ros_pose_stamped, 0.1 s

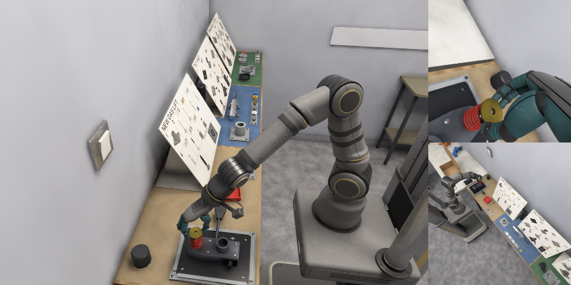R 480 162 106, 0 -3 -100, 93 37 -1, 31, tips 13 16 104, 20 61 105, 5 60 105. Base. Camera 371 668 807, 9 -79 -61, -99 -12 1
pose: {position: {x: 0.4797, y: 0.1620, z: 0.1057}, orientation: {x: 0.563, y: 0.826, z: -0.011, w: 0.006}}
gripper: {position: 0.0315}
thumb: {thumb_x: 0.0126, thumb_y: 0.0162, thumb_z: 0.1041}
index: {index_x: 0.0198, index_y: 0.0610, index_z: 0.1052}
middle: {middle_x: 0.0052, middle_y: 0.0595, middle_z: 0.1050}
base: {forward: 0.0000, left: 0.0000, turn_left: 0.000}

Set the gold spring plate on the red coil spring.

pose: {position: {x: 0.4790, y: 0.1610, z: 0.1052}, orientation: {x: 0.563, y: 0.826, z: -0.011, w: 0.006}}
gripper: {position: 0.0168}
thumb: {thumb_x: 0.0124, thumb_y: 0.0205, thumb_z: 0.1041}
index: {index_x: 0.0198, index_y: 0.0595, index_z: 0.1046}
middle: {middle_x: 0.0052, middle_y: 0.0569, middle_z: 0.1042}
base: {forward: 0.0000, left: 0.0002, turn_left: 0.000}
